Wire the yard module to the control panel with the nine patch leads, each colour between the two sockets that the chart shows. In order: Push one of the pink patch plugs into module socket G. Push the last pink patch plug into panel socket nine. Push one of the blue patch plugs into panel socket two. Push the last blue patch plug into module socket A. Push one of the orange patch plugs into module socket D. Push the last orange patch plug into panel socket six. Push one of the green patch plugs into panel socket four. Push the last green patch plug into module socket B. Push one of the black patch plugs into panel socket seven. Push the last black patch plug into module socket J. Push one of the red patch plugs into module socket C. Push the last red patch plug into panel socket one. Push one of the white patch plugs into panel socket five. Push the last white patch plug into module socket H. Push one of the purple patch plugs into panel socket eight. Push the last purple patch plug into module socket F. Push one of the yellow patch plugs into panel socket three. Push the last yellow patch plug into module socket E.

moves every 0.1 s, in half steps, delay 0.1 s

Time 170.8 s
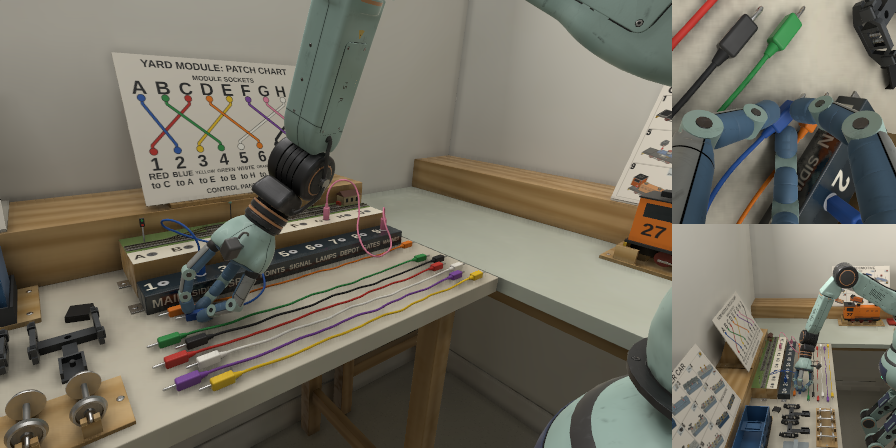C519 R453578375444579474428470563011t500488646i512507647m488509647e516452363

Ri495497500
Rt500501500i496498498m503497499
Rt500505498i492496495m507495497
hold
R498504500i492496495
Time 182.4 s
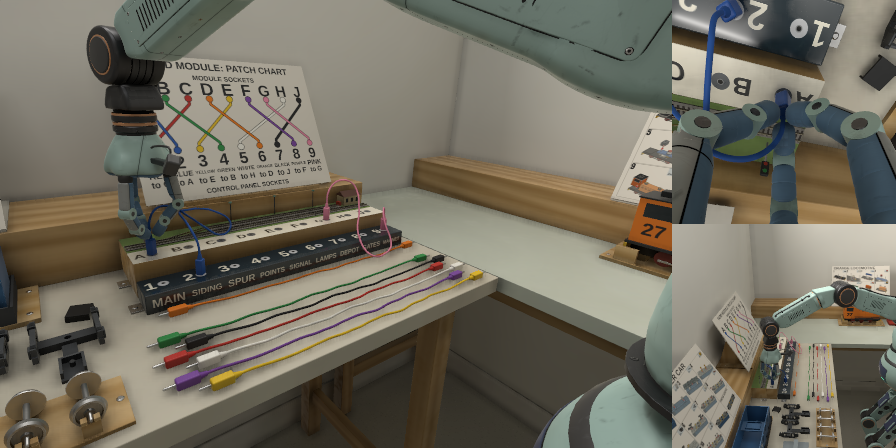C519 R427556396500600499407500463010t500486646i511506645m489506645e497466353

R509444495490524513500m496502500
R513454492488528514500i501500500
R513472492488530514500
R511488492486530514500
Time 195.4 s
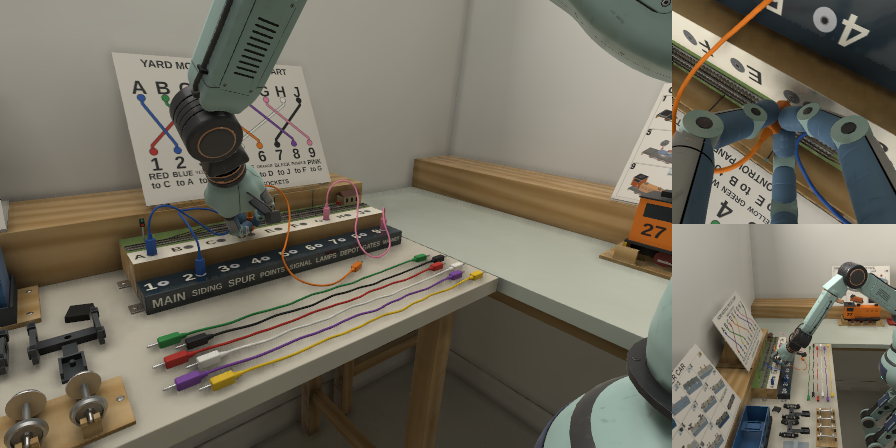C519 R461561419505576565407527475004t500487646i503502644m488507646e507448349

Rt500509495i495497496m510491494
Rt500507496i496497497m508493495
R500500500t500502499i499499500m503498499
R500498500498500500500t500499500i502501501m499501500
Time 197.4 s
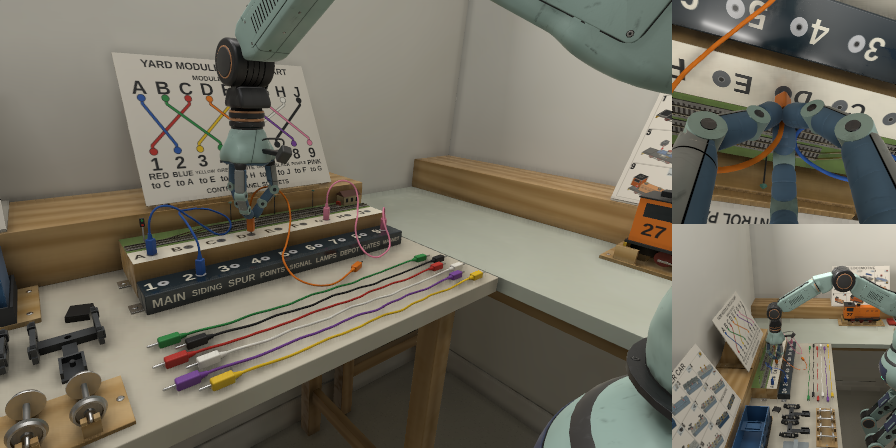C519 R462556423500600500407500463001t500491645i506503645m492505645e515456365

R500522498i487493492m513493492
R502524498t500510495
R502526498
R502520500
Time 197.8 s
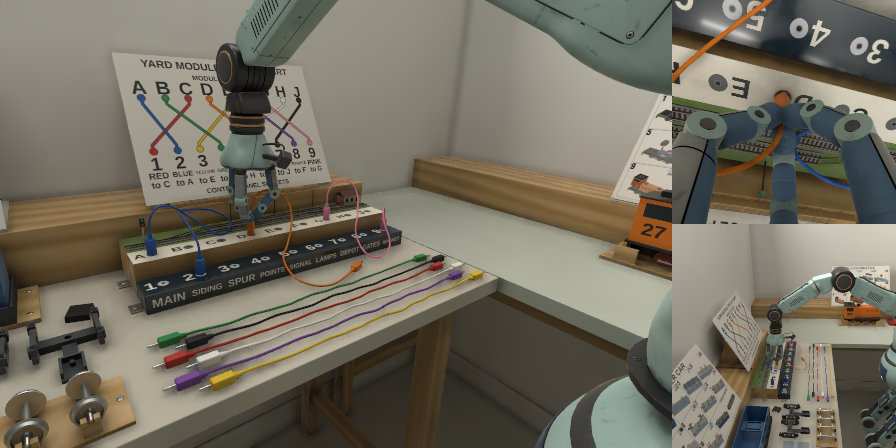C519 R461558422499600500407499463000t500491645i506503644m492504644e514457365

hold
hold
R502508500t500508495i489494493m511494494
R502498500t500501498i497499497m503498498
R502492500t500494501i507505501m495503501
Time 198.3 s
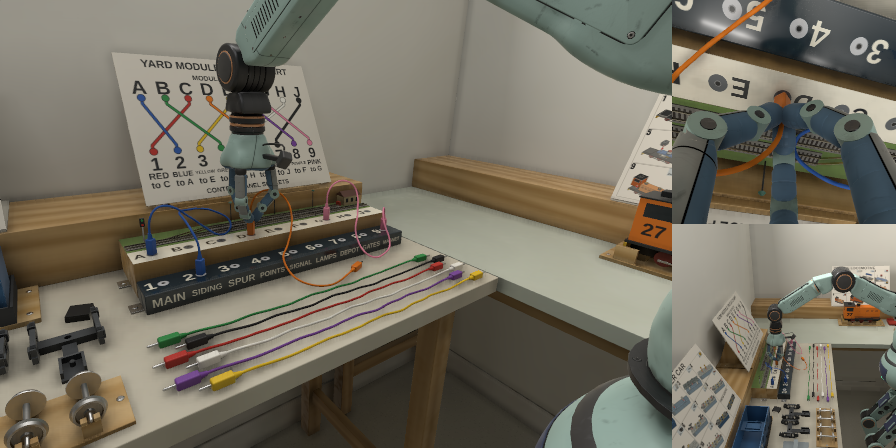C519 R462558422500600500407500463001t500491645i506503644m492505644e515456365

R502480500t500491501i510507502m492505502
R505456497503496496500t500491502i510507503m491505502
R507440491507492493500t500495501i506503502m495503502
R523444485512486486500t500499501i502501501
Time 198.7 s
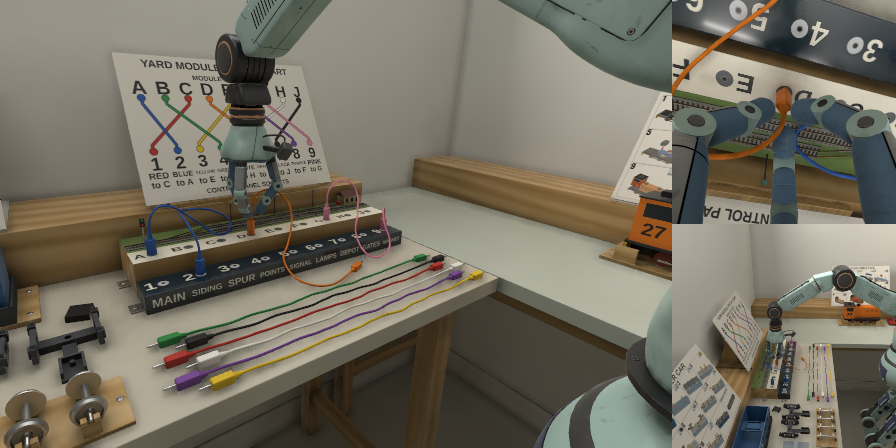C519 R462553422501600500408501462018t500482646i514508646m486508646e515454364

R537460481515482480500
R549480481516480476500
R556496480518478474500
R560506479518478474500
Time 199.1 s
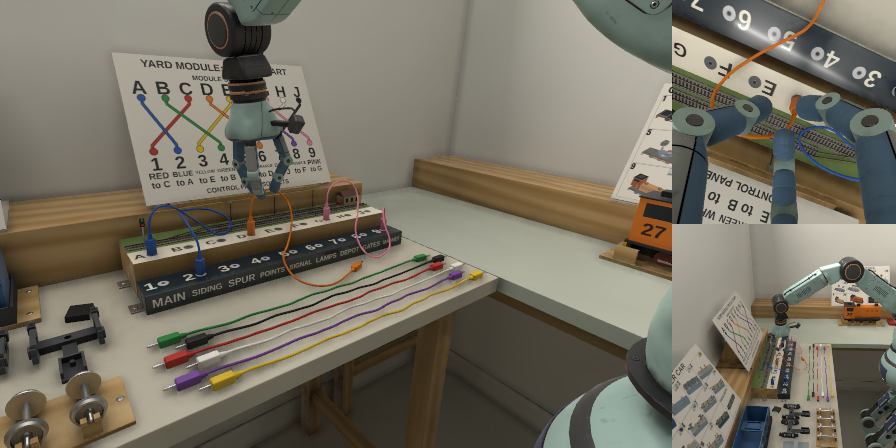C519 R470544419513598512414517452022t500481647i516509647m484510647e518444357

R564508477518478474500
R568510478518478474500
R570514476516478474500
R570526476516480476500
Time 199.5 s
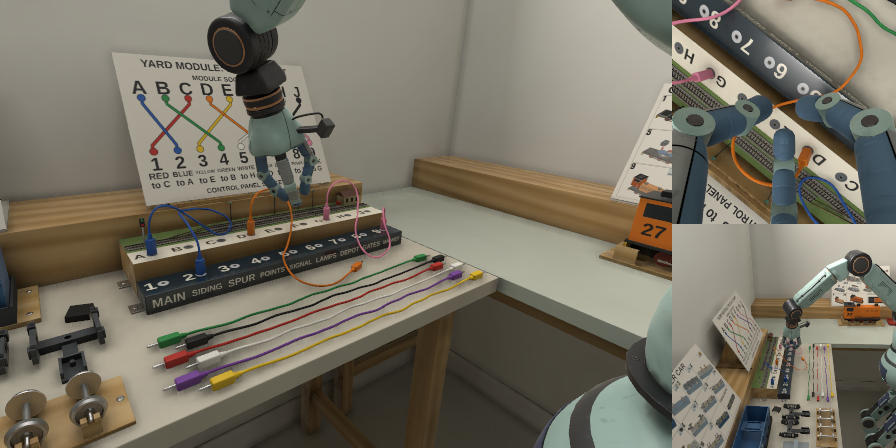C519 R485545415527592529429539442021t500481647i516509647m484510647e521437350

R568540476516480476500
R560562479513484482500
R551576482510490487500
R541566486505492491500
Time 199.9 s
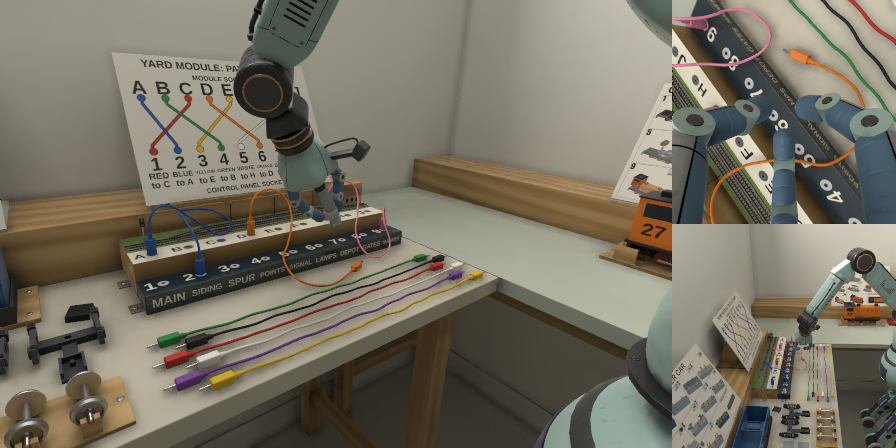C519 R500554411536583544445556438021t500481647i516509647m484510647e521435349

R528548490503494492500
R515524494
hold
R502500500
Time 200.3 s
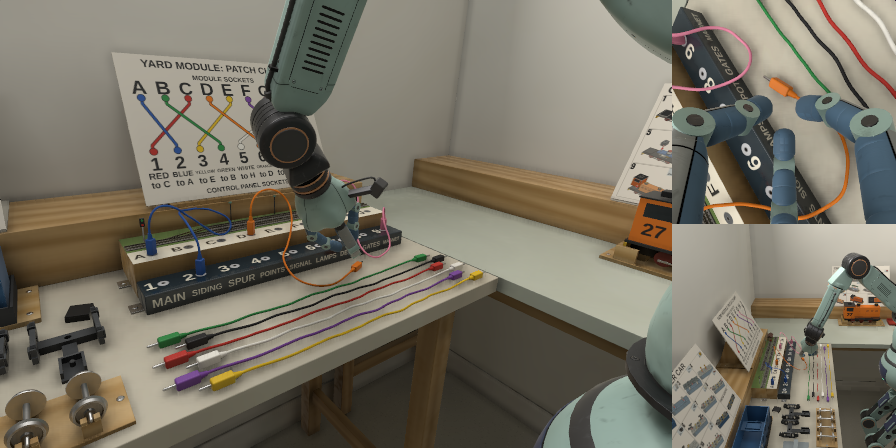C519 R506565408538579548451561438021t500481647i516509647m484510647e517440352

hold
hold
hold
R506514513502492500500
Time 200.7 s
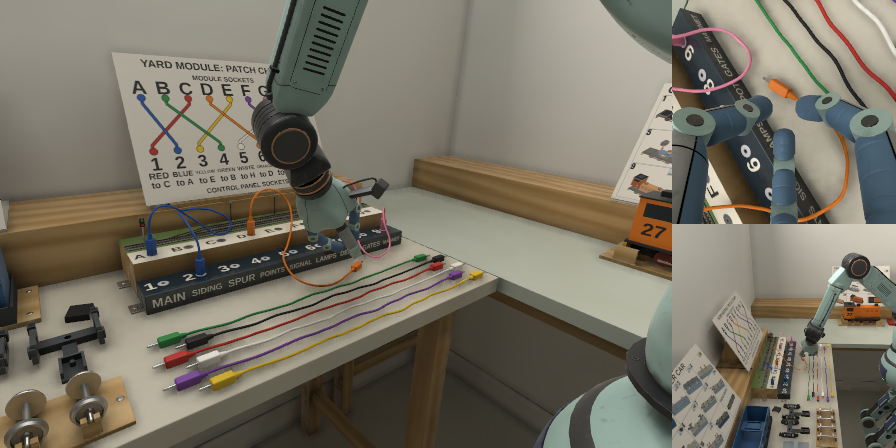C519 R507565408538579548451561438021t500481647i516509647m484510647e518440352

R514526528502486500500
R519534537500480500500
R520538542500478500500
R516534531500484500500
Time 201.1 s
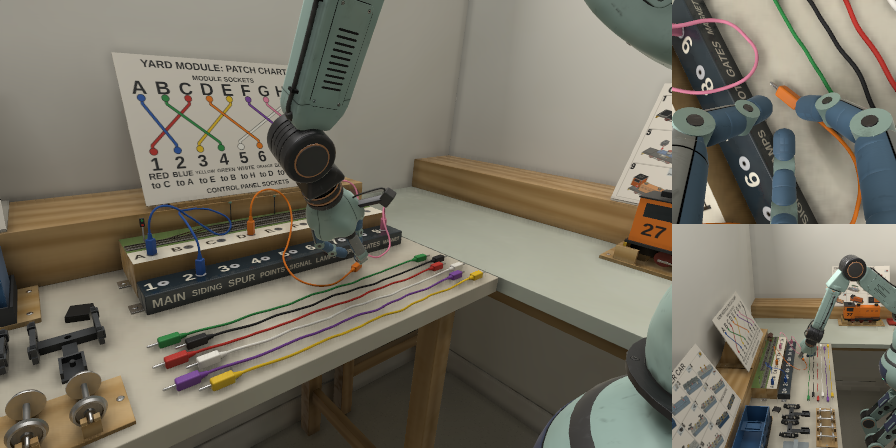C519 R510571415532579552459561433021t500481647i516509647m484510647e518443356

R508528515500490500500
R503522507
R502522502
R500516500
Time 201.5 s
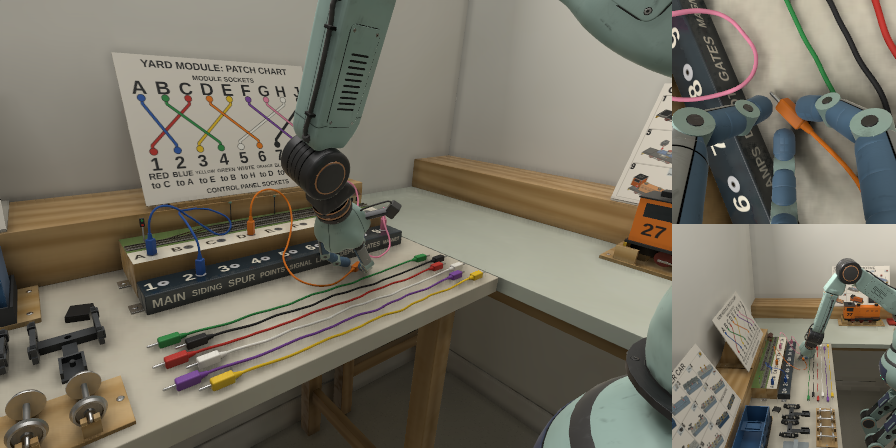C519 R511577419529579554463561430021t500481647i516509647m484510647e518448361

R500510500t500506500i495497500m505497500
R500506500
R500506500t500506499m505499500
Rt500506500i500501500m501501500
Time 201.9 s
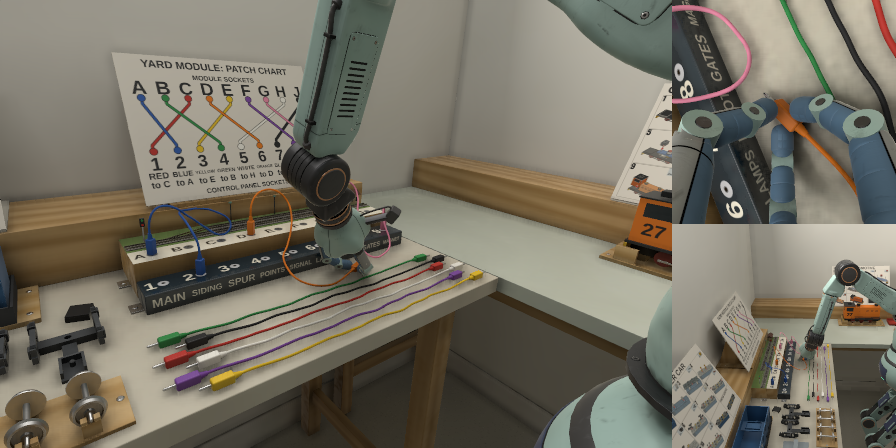C519 R511578418529579554463562430012t500487647i513506647m487506647e517449361

Rt500505500i500502500m500502500
Rt500501500i498502500m501501500
Rt500503498i493498498m507498498
R500504500500500500500t500504497i491497496m509497496
Rt500505497i491497496m509497496
Ri490497495m510497495
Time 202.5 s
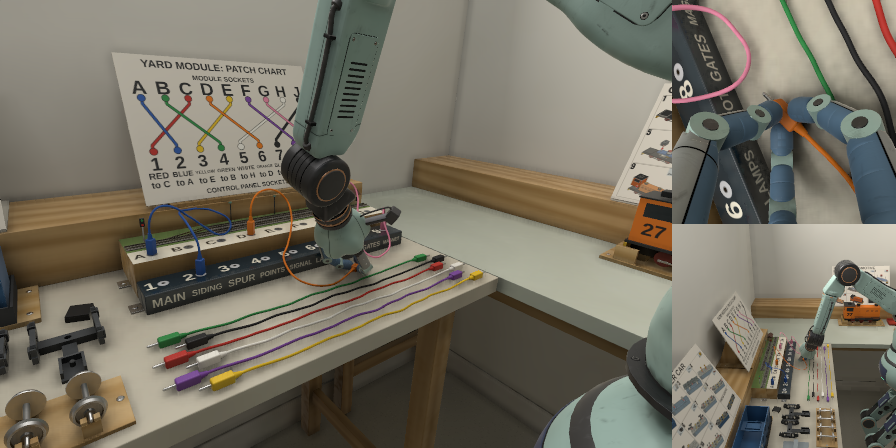C519 R511579418529579554463562430008t500490647i512505646m488505646e517449361

R500500500t500506497i490496495m510496495
R500488500t500507496i488496494m512496494
R500474500i487495493m513495493
R500468500500502502500i486495493m514495493
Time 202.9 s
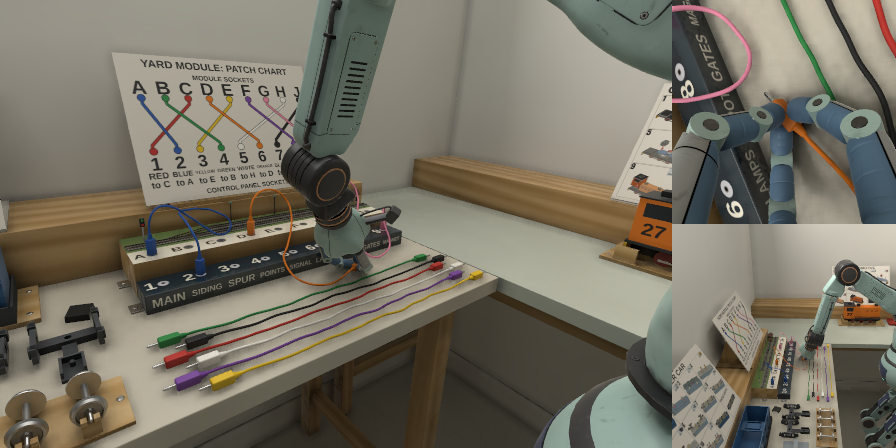C519 R511578419529579554463562430005t500493644i512504646m489504646e517448361

R500468498497504506500t500503499
R500472498494508511500
R500474500491514519500
R500474502488518524500i485496492m515496492
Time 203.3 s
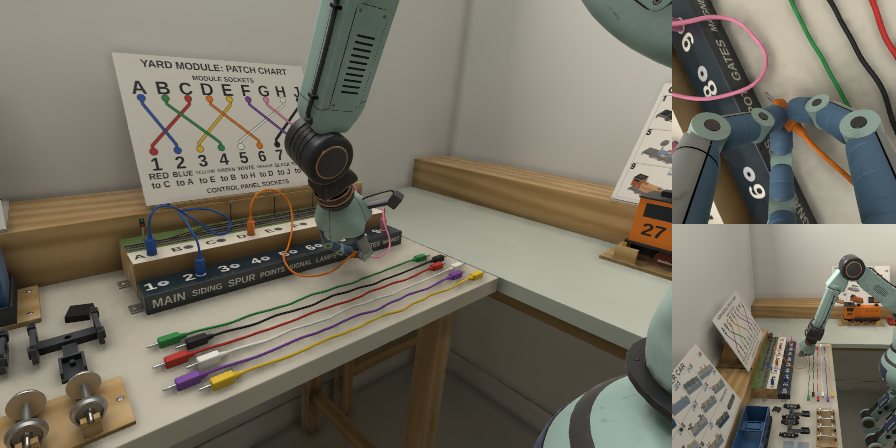C519 R511571418527581552458558431004t500494644i512504646m489504646e521442358

R498470502486518526500
R500468500486518524500t500502499
R500468500486518524500i486497493m514497493
R500468500486520526500
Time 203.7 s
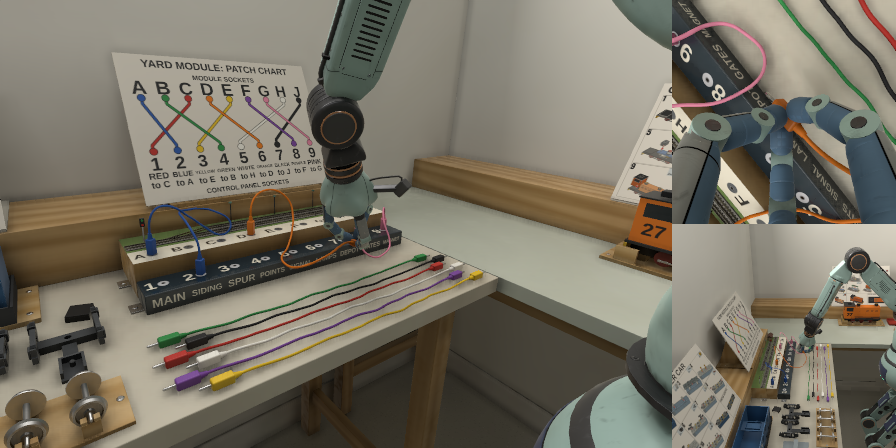C519 R511565418518590541439542433004t500494644i512504646m489504646e529435356

R500468500486520526500i485497492m515497492
R498470500488518526500
R498470500488516524500
R500474500489514521500
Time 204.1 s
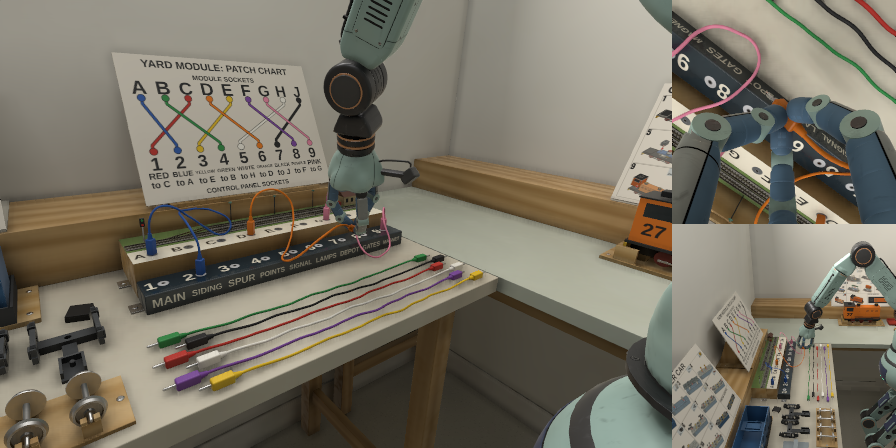C519 R510558418504595530424522440004t500494644i512504646m489504646e536430353

R500482500491512517500t500501499i485498492
R498490502m515497492
hold
Rt500501500i485498493
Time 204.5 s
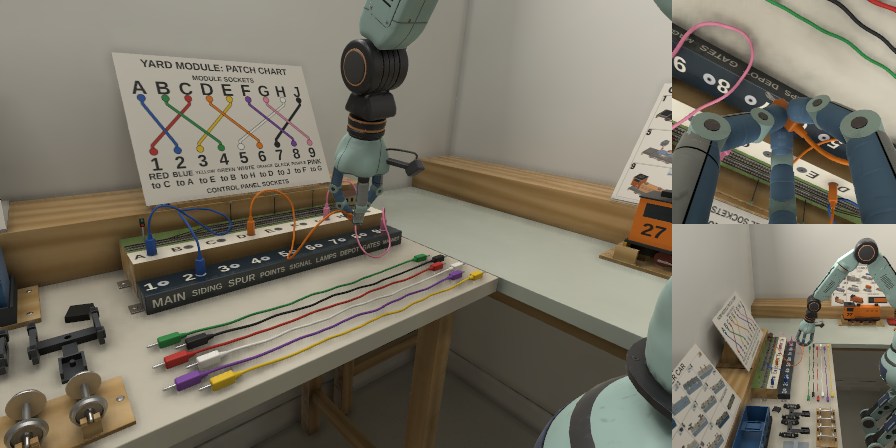C519 R509554418495597524417510445004t500494644i512505646m489504646e540428352

hold
hold
Rm516498492
R502502498t500500501
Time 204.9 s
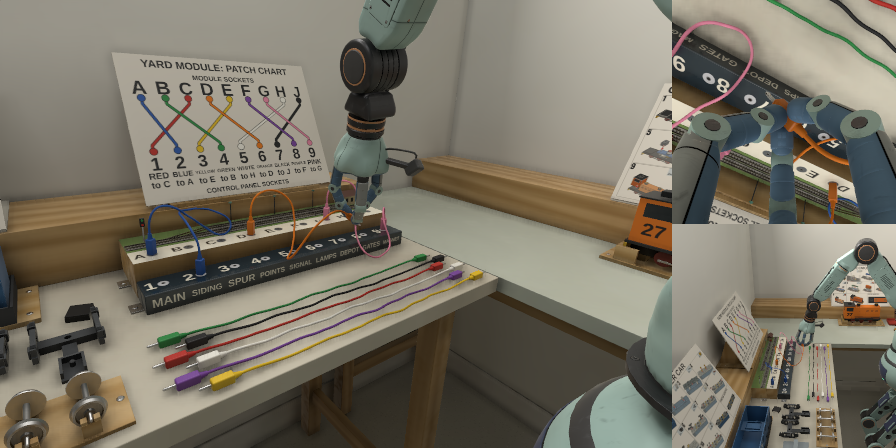C519 R509554418495597524417510445004t500494644i512505646m489504646e540428352

Ri484498492
hold
hold
R497496504497504508500t500499500
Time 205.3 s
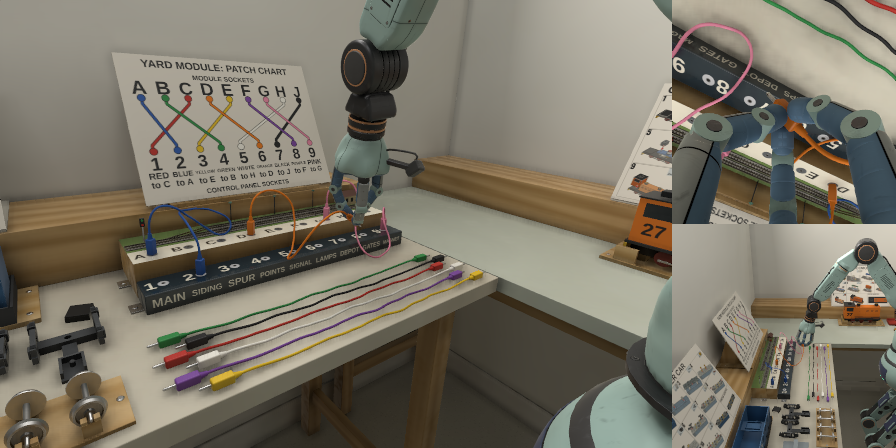C519 R510554417495597524417510445004t500494645i512505646m489505646e540428352

R493494507492510515500
R493492509489516521500
R490490511488518524500
R488488512488518528500
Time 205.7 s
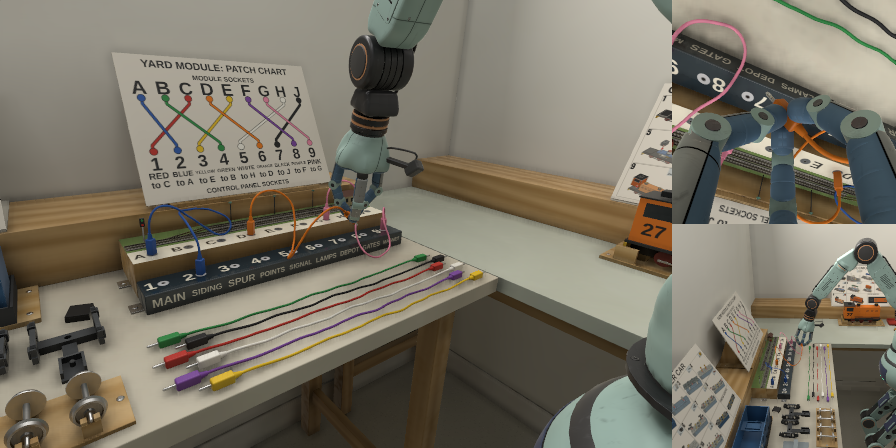C519 R508553418488597520413499451005t500494645i512505646m489505646e541428353

R488488512488518528500
R488488514486520528500
R488488514485520530500
R488490512487520530500
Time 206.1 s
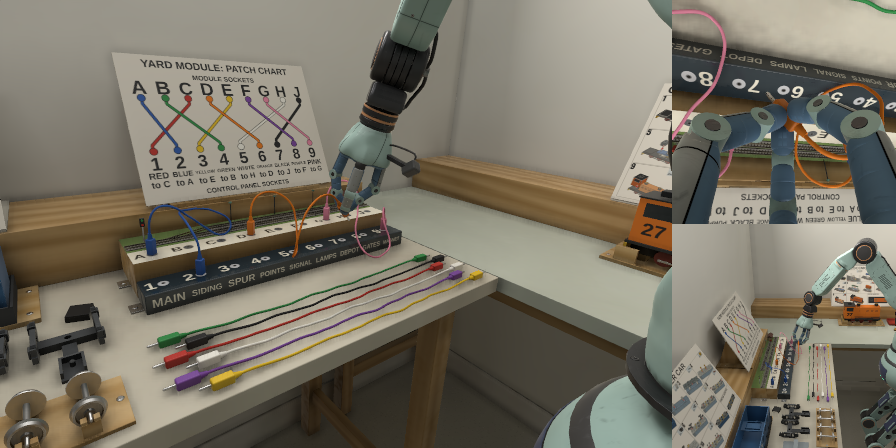C519 R505550421468594512409473468005t500494645i512505646m489505646e545429357

R488490512488520528500
R490492513486520528500
R490494511486518528500
R491496509488518528500
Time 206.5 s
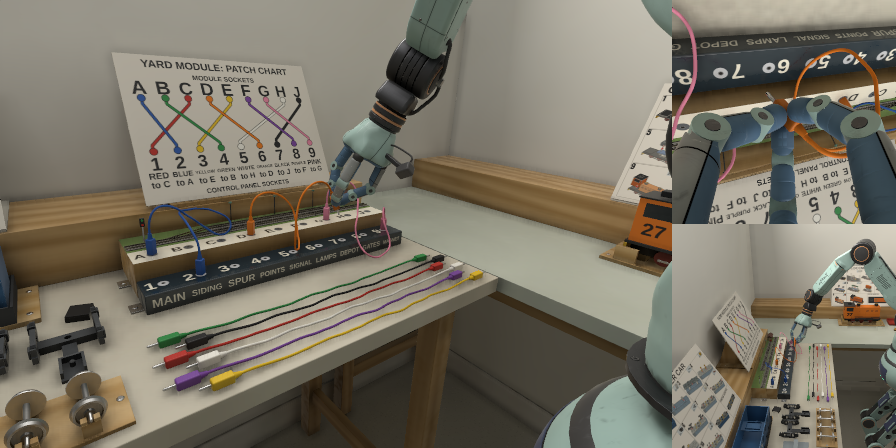C519 R502548424450586509414452485005t500494645i512505646m489505646e548431361

R493502509488520528500
R488514510488520528500
R486530514488518524500
R488550510491512519500
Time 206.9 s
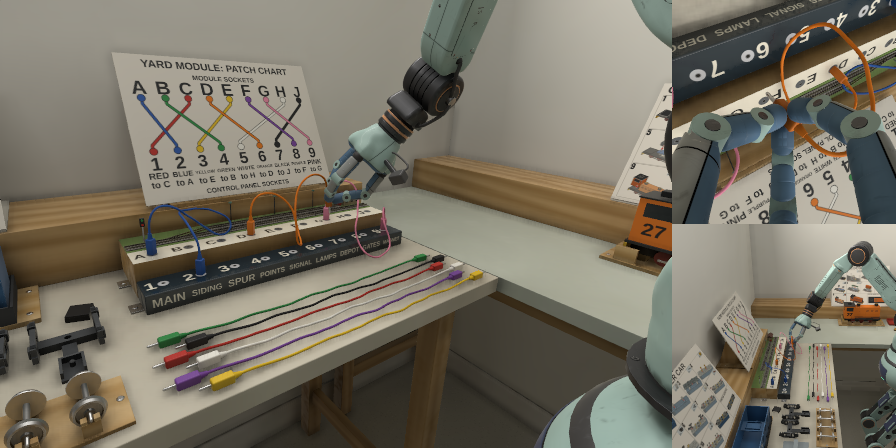C519 R499549426435575510425434503005t500493645i512505646m489505646e549436367

R493564505494508513500
R498558502
R500542500500502502500
R500524500
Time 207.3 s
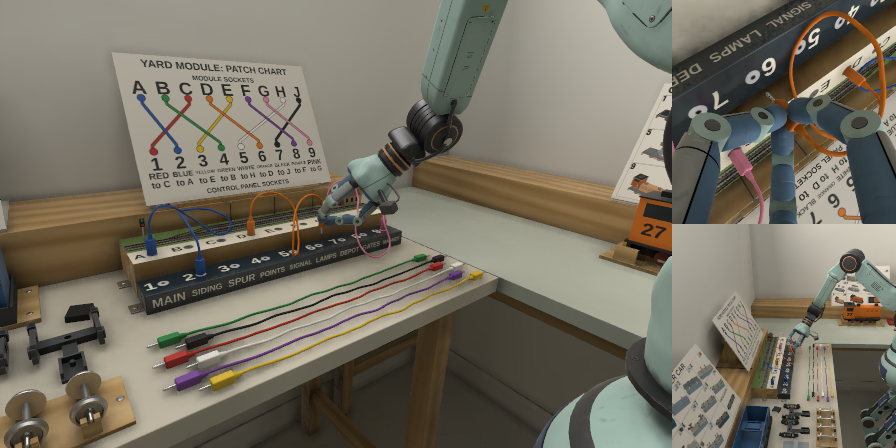C519 R497560427430570510430429509005t500493645i512505646m489505646e549443374

Rm516497491
hold
hold
R500506500502500502500
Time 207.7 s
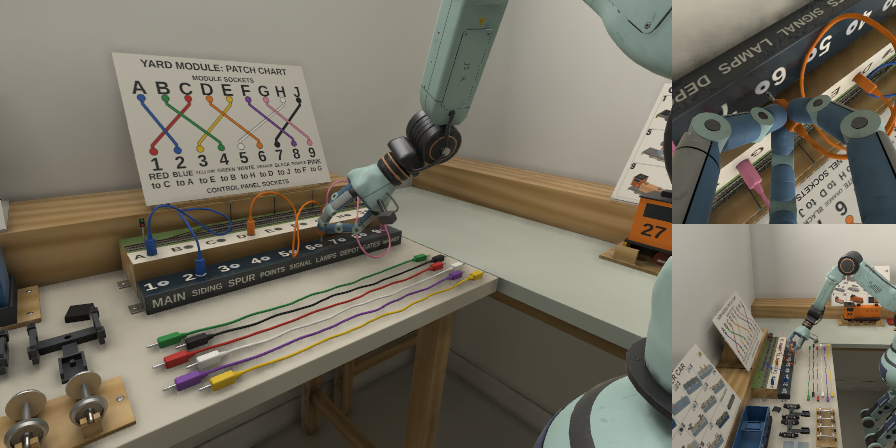C519 R497563428430570511430429510005t500494645i512505646m489505646e548446375

R500510500
R500510502
R498508502
R495506503i483498492
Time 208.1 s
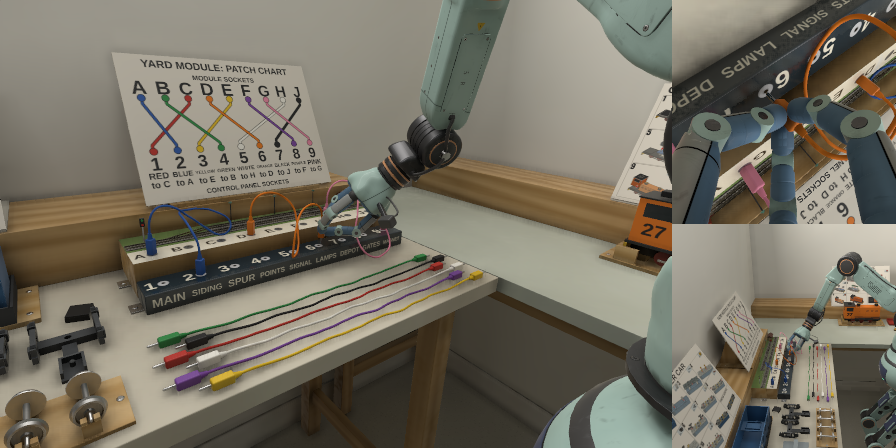C519 R497565428429569511431428509005t500494645i512505646m489505646e548447376

R495504505
R497504504
R498504502
R498506500
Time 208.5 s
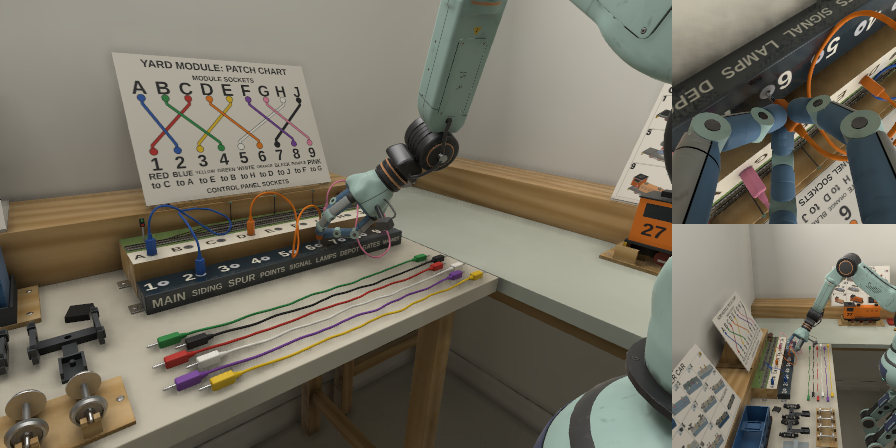C519 R496566428429569511431428509005t500494645i512505646m489505646e548448377

R500508500
R500510500
R500510500
R498508500m516497492
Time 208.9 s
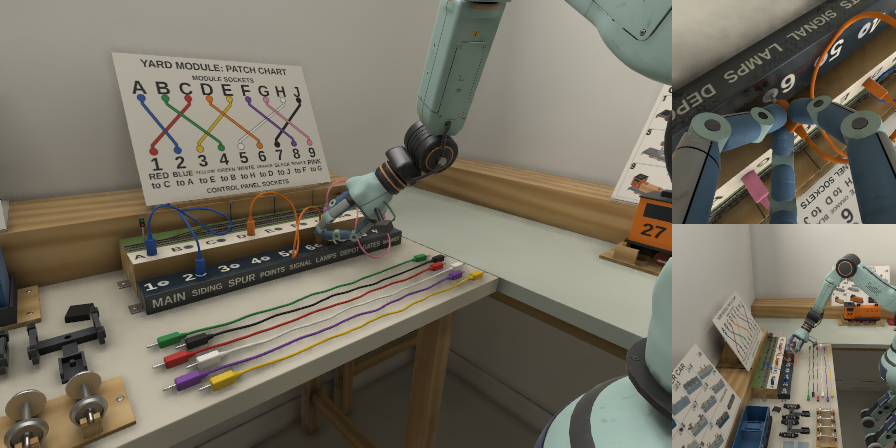C519 R496567428429569511431428509005t500493645i511506646m489505646e548449378

Ri484496492
hold
R500502500
Ri488497494m512497494
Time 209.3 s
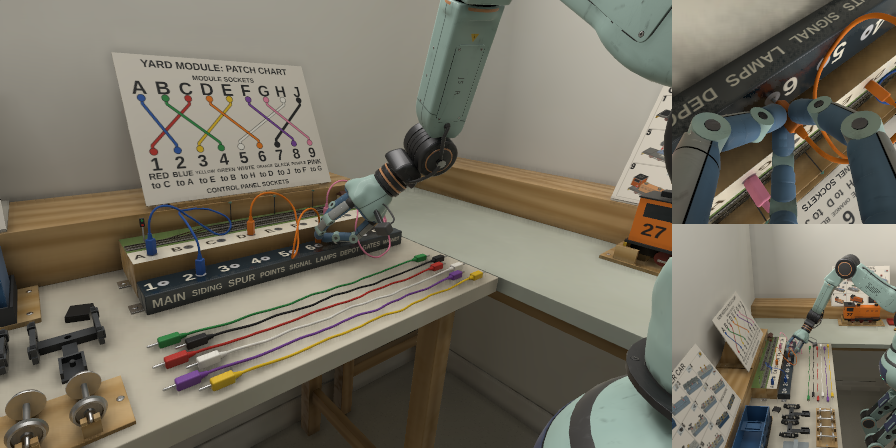C519 R496568428429569511431428509005t500493645i511506646m489506646e548450378

Ri496499498m504499498
R500500498500500498500t500499500i501501500m499501500
R496496497498500486500t500496500i503502500m497502500
R494490499494500471500t500495500i503502500m497502500
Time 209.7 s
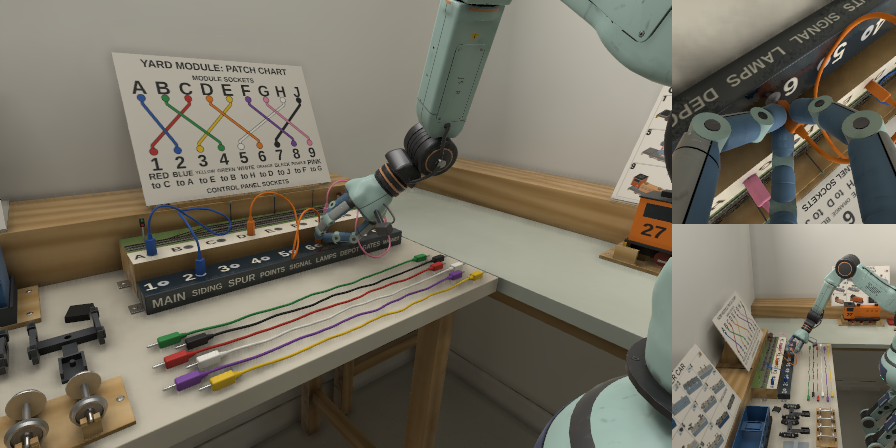C519 R496568428429570511431428509007t500493645i512507646m487506646e548449378

R492486501493500465500
R491486503495500465500t500497500i500501500
R491488503495500465500t500496501m501500500
R491488503493500465500t500496501m501500500
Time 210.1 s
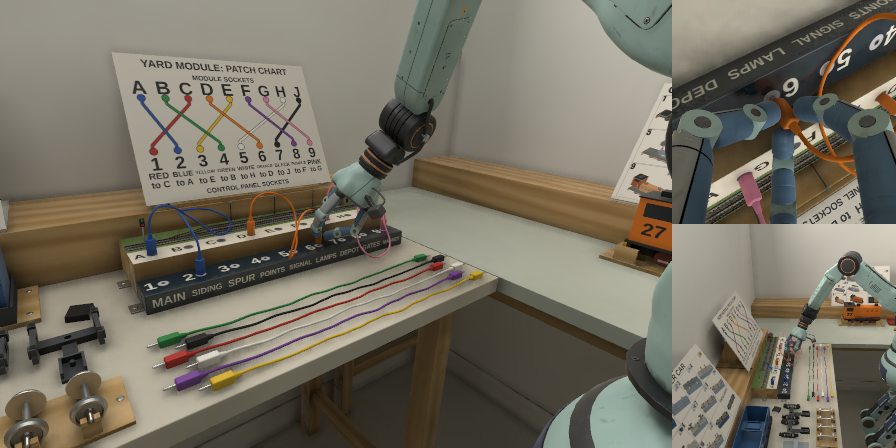C519 R495566428450586507414450511015t500488645i514508646m485508646e541443371

R492490501493502465500t500497501i501500500
R492488501493502465500t500498501i501500500
R492488501493500465500
R491490503493500465500t500504500i496498500m504498500
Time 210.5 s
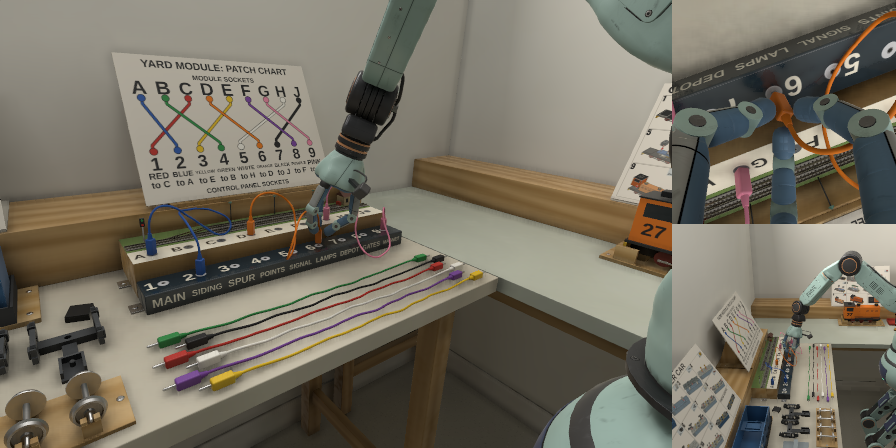C519 R494564428471596504405471513017t500484646i515509646m486508646e537443369

R494494501495502465500t500504500i496498500
R496498501495502465500t500504500m504498500
R498500502497500477500t500501500i499499500m501500500
R500504500t500504498i495497497m505497497
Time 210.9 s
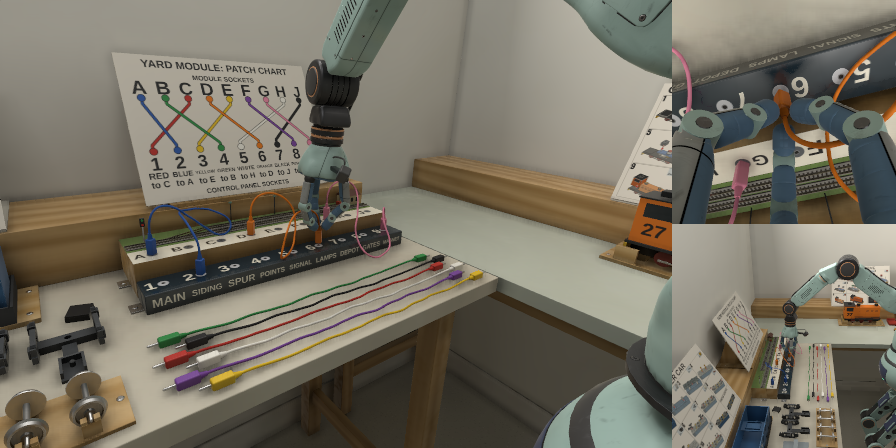C519 R493562429499600500401499514009t500488646i511507646m489506646e529448369

R502506498t500502500i498499500m502499500
R502510500t500503499i495497498m505497498
R500514500t500507497i491495495m509495495
R500520498t500511494i486492491m514492491
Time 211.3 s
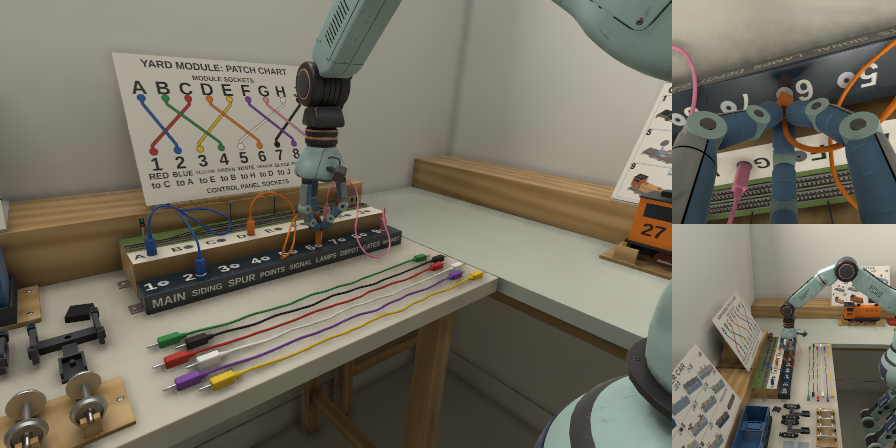C519 R493563429500600500401500514004t500490646i509505645m492505645e529448369

R502522498
R502526498
R502524498
R502520498
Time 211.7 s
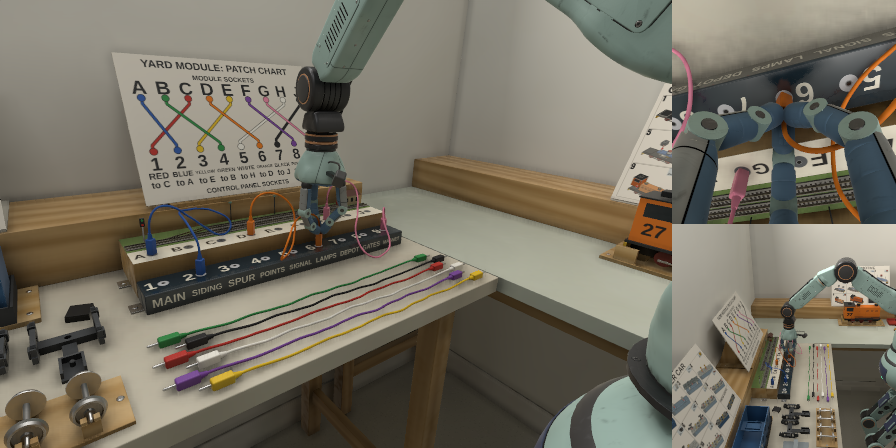C519 R493565429500600500401500514001t500491645i508504644m493503644e528449370

hold
hold
R503510496t500508495i489495494m511494494
R503500496t500501498i496499498m503499498
R502492498t500493501i505504502m494504502
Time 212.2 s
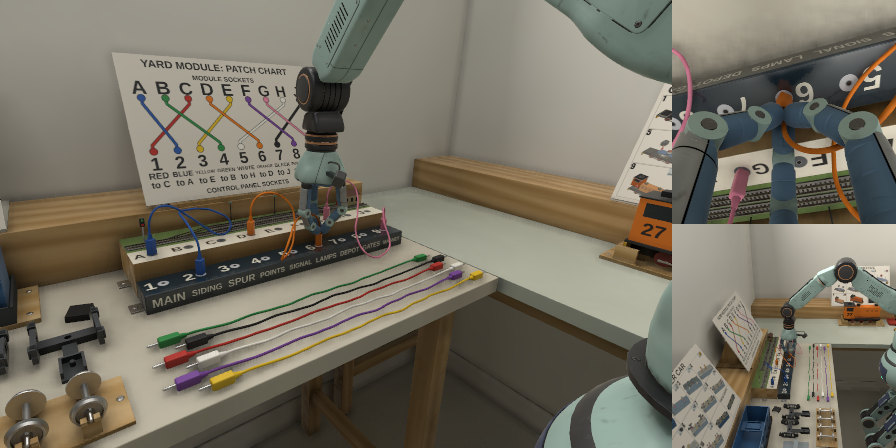C519 R493565429500600500401500514001t500491645i508504644m493504644e528449370

R502486498t500491502i508505503m491506503
R500486498t500491502i509505502m491506502
Ri505503501m495503501
Rt500498500
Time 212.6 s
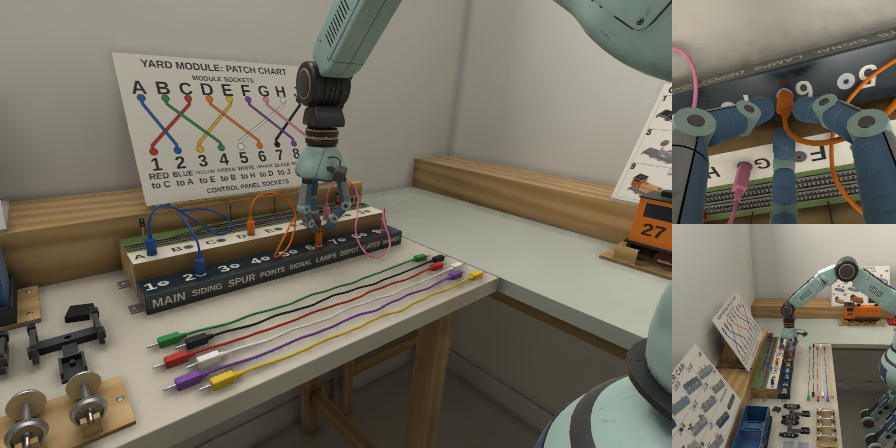C519 R493563428500600500401500514020t500482646i515509646m485509646e529448369

hold
hold
hold
R502480500500498498500
R503456496501496496500
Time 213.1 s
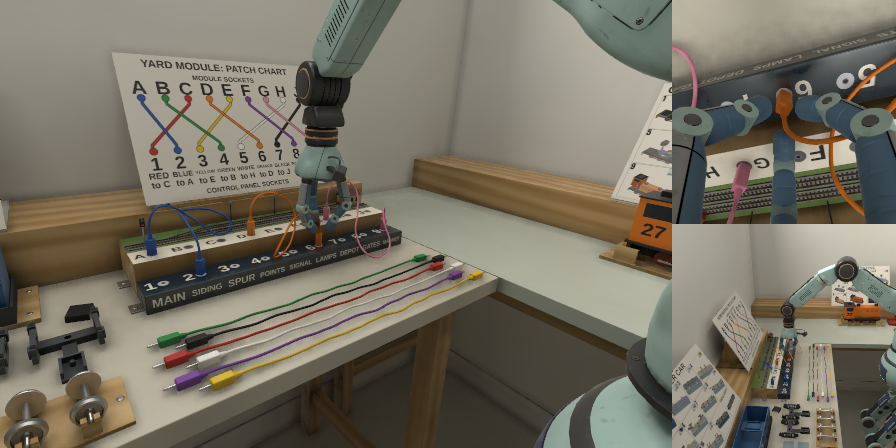C519 R493562428500600500401500514021t500481646i516509646m484509646e529448369

R503430494501494494500
R509420493502490490500
R519436493504484484500
R531460495505478479500
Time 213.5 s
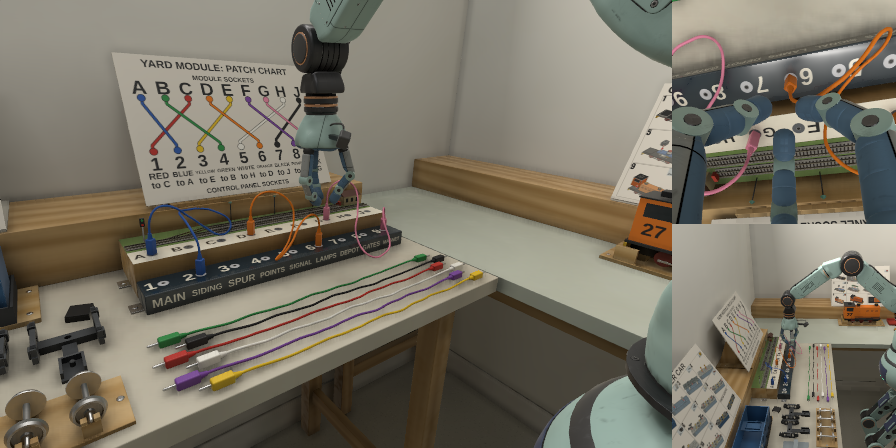C519 R496546427508600503400508505022t500481646i516509646m484509646e531440362

R537484498504476476500
R541498498504476474500
R543504498506474475500
R545506499506474475500
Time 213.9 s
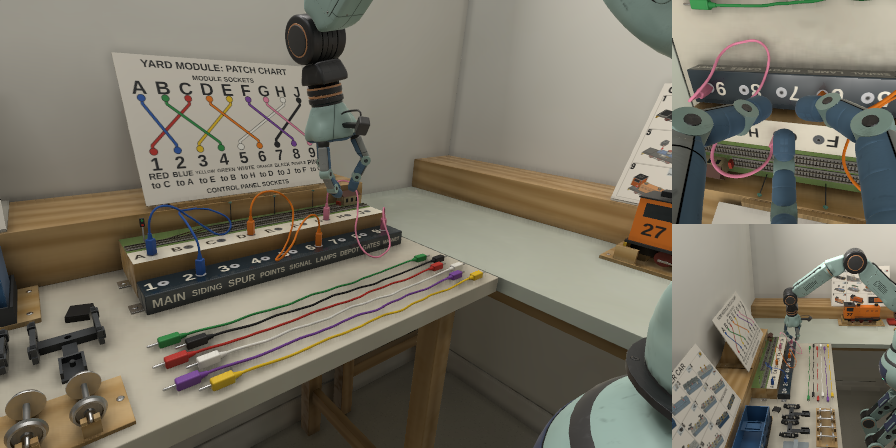C519 R504544427523597508403524490022t500481646i516509646m484509646e531438360

R547508497504474474500
R551508498504474474500
R553510498506476475500
R553514498506476477500
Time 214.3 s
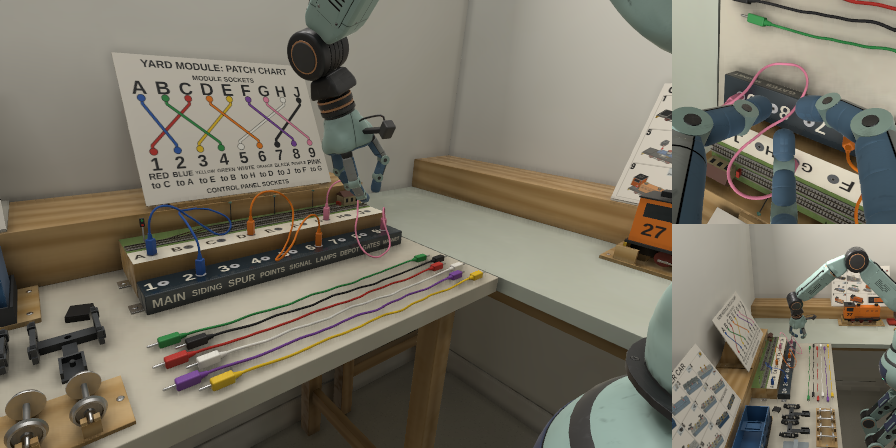C519 R517546427539590519415543471022t500481646i516509646m484509646e531436358

R553528496506476477500
R555544496505478479500
R553562496505482483500
R547570497504486486500
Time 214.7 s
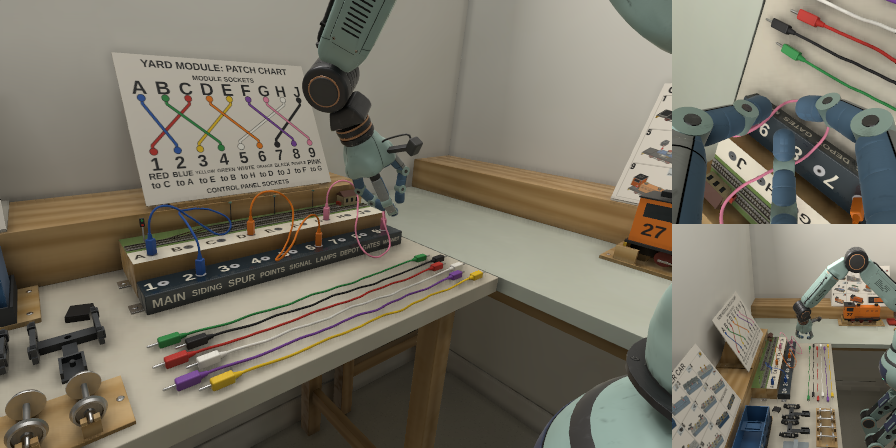C519 R528553427548583529427556460022t500481646i516509646m484509646e531437359

R537562498502490488500
R527546498501494492500
R514522498
R504506499
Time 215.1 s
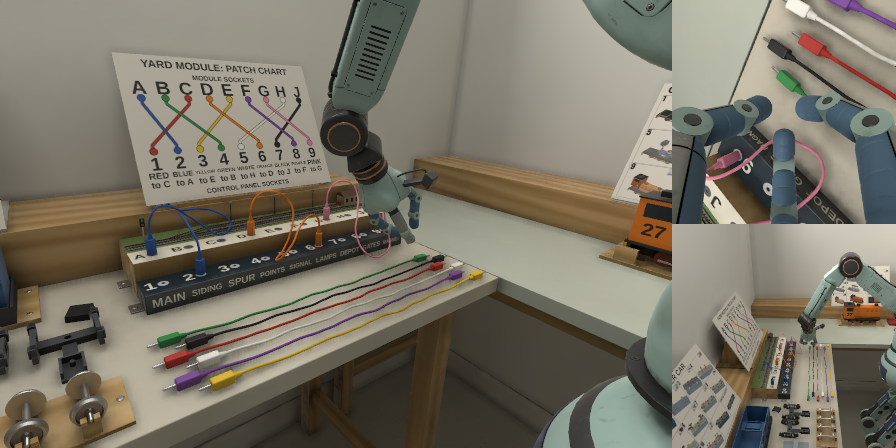C519 R536565426552579533434561456022t500481646i516509646m484509646e529443364

R500500498500498500500
hold
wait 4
R500498502
hold
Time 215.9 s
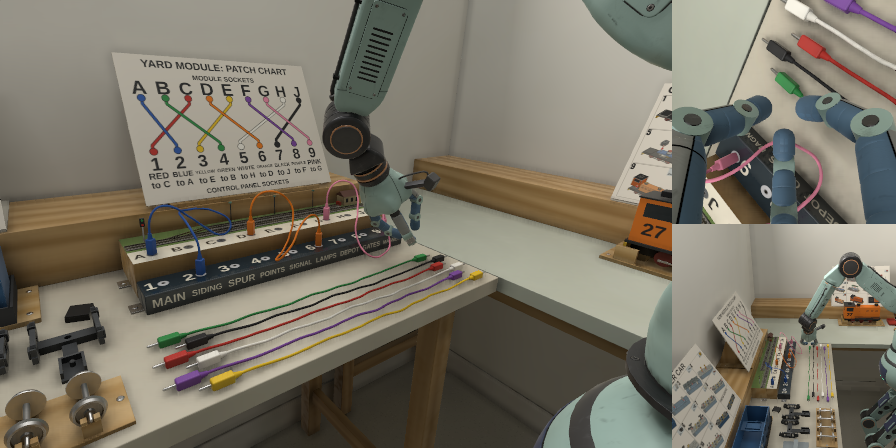C519 R536565426551579534434561456022t500481646i516509646m484509646e529443364

hold
hold
R511514508
R524528516
